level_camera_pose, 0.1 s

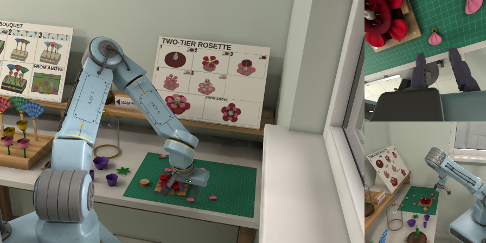R 43 720 1049, 10 96 27, 94 0 -33, 34. Camera 775, 2 42 91, 100 -5 0
R511680512510596527594500467034

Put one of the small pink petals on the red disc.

R512682511510596527594500466034
